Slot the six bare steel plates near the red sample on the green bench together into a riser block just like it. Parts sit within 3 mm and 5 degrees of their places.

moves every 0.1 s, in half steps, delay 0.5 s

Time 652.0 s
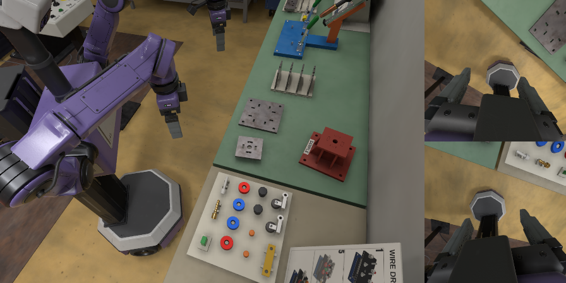C554 R464633364500600500514500401094e409588301 L495637464500600500514500401094e412590468

hold
R500494500 L500496500
R500482500e500482500 L500482500e500482500
R500464500e500464500 L500464500e500464500
R500446500e500448500 L500446500e500448500
R498432500e497440504 L498432500e500444498
R498434500e497440504 L498434500e500444498
R500438500e498442502 L500438500e500444498
R500442500e500444500 L500442500e500444500
R500444500e500444500 L500444500e500444500
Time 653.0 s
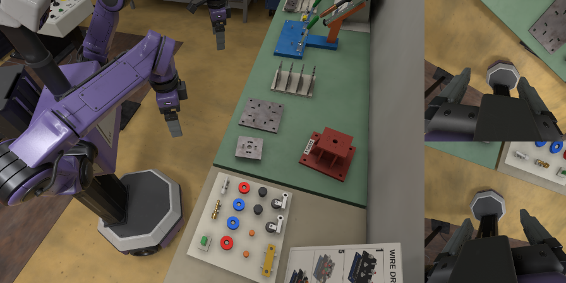C554 R464631364500600500514500401094e409586301 L495635464500600500514500401094e412589468

R500448500e500444498 L500446500e500444502
R500458500e503446496 L500456500e500442502
R500472500e503464496
Re503480496 L500488500
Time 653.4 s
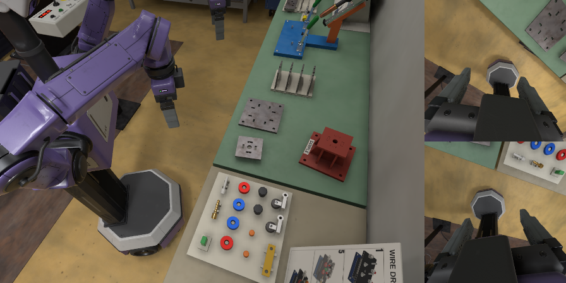C554 R464620364500600500514500401094e409577302 L495625464500600500514500401094e412580468

R500496500
hold
hold
hold
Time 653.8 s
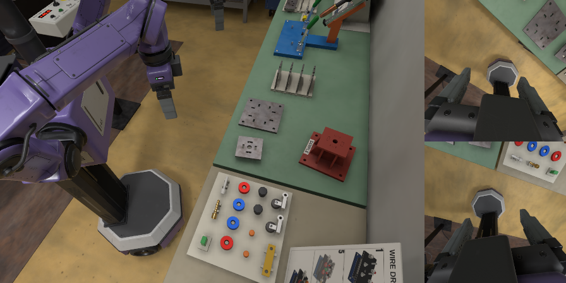C554 R464612364500600500514500401094e409568301 L495616464500600500514500401094e412571468

B501500497
B504500489
B509500477
B514500464
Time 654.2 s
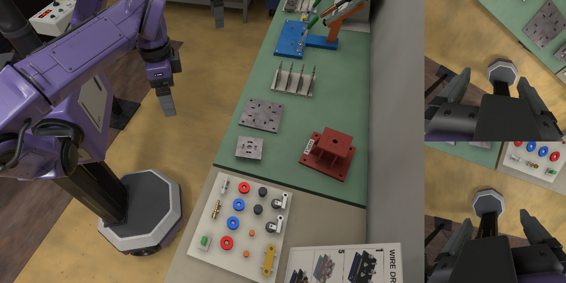C554 R464611364500600500514500401094e409565301 L495615464500600500514500401094e412568468

R504502497 L505502495 B518499453
L505502495 B521499443
R501500496 B525499435
R499500496 B528498428
B529498423
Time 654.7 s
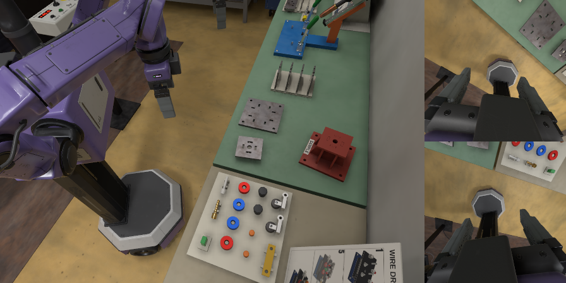C554 R464610361501600500511500401094e408565300 L498615461500600500511500401094e416568467

L503500496 B530498421
B531498421
B530498421
B529498425
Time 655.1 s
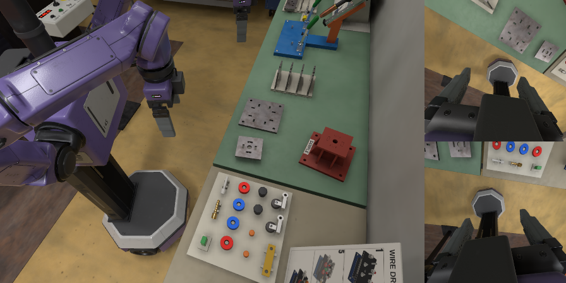C554 R467610346500600500495500400094e402565294 L517615438500600500495500400094e435568458

B527498430
B524498438
B520499447
L497498504 B517499458
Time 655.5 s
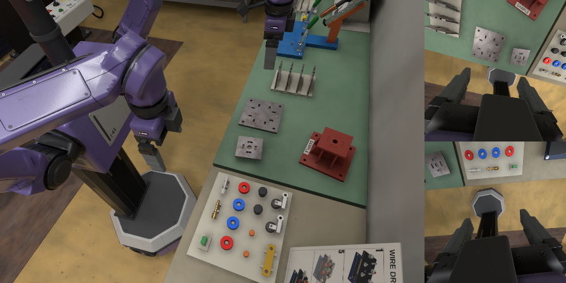C554 R466611323500600500473500404094e391565288 L536615402500600500472500404094e461568439

B512499468
R499498504 L499498506 B508499480
R499498504
L499498506
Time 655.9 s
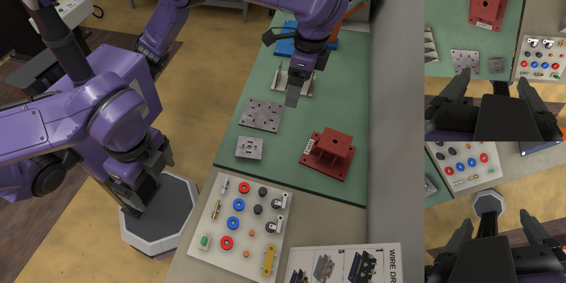C554 R461611303500600500453500412094e380565285 L546615365500600500453500412094e480568418

R501498504
hold
L500500500
hold
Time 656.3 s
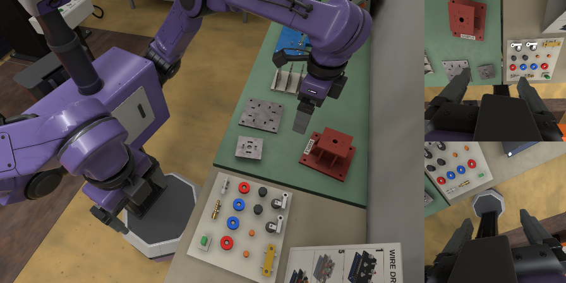C554 R457611294500600500445500417094e374565284 L547615348500600500444500417094e488568407

hold
hold
L501500508500502500492 B500500500
L515508538500512500500
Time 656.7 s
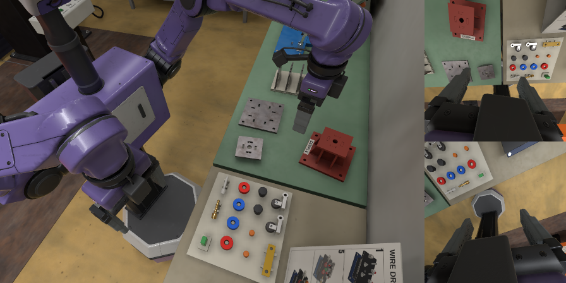C554 R457610295500600500445500417094e375565284 L547615349500600500444500417094e488568407

L530516577500524500493
L544522611500536500500
L551524632500542500492
L552526640500544500500
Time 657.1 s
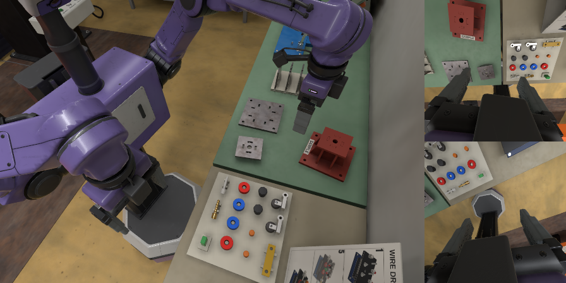C554 R458610294500600500445500417094e375565284 L547615348500600500444500417094e488568407

L552526642500544500493
L552528640500546500500e525522602
L552528640502546500492e525530598
L554528640502546500500e524538594
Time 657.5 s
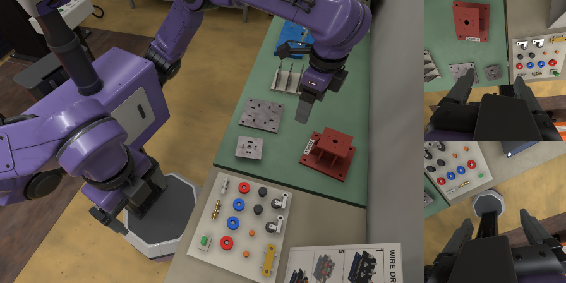C554 R457610294500600500445500417094e375565284 L551617357500600500436500423079e489567414

L554532640502546500493
L554534638500544500500
L552538638500544500492
L553544636500544498500
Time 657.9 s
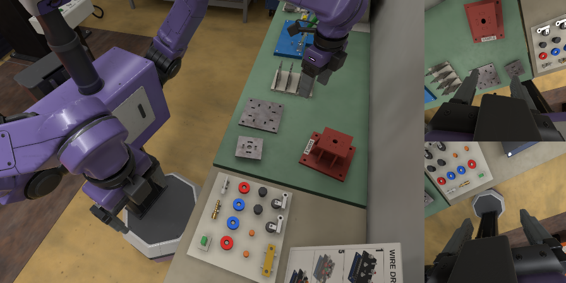C554 R458610294500600500445500417094e375565284 L559621379500600499420500441064e492568430

L551550636502544498493
L551558632502546498500e520564563
L549566630502546500492e523568555
L548576625502546500500e524572550
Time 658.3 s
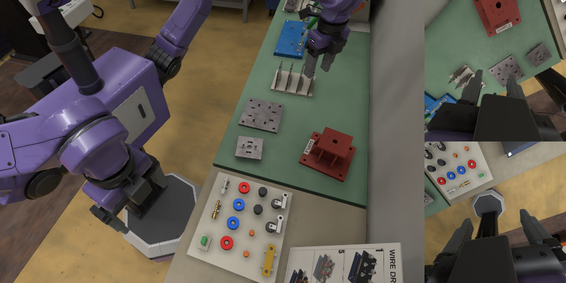C554 R458610295500600500445500417094e375565284 L568625401500600500407500463049e496574444

L547584621502544500500
L544594613500544498500
L539600604500544498500
L535598589500540498500
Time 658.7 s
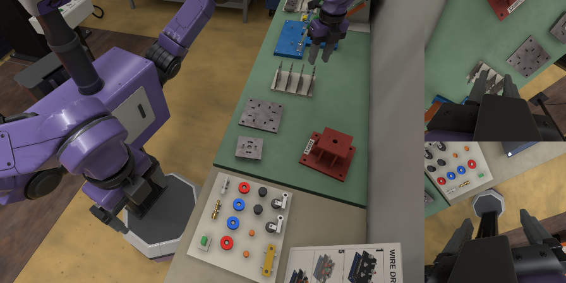C554 R458610295500600500445500417094e375565284 L576633423500600499401500486034e499583455

L527590572502534498500
L518562547502524498500
hold
hold
